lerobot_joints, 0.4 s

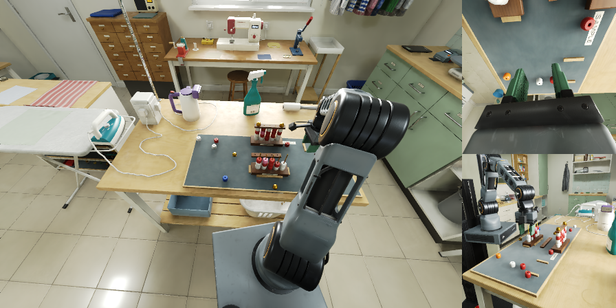R joints 34 24 99 0 57 -119, 441 -260 140, 0 1 -100, 99 -10 0, 44. Torso joints 510. Base. Camera 15 154 672, 63 -10 -77, -16 -99 0
{"j1.pos": 34.4, "j2.pos": 24.4, "j3.pos": 99.2, "j4.pos": 0.2, "j5.pos": 56.7, "j6.pos": -118.7, "grip.pos": 47, "t1.pos": 509.6, "forward.pos": 0.0, "left.pos": 0.0, "turn_left.pos": 0.0}

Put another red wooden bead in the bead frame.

{"j1.pos": 42.0, "j2.pos": 40.3, "j3.pos": 83.7, "j4.pos": 0.0, "j5.pos": 56.1, "j6.pos": -130.4, "grip.pos": 47, "t1.pos": 509.7, "forward.pos": 0.1, "left.pos": 0.0, "turn_left.pos": 0.0}
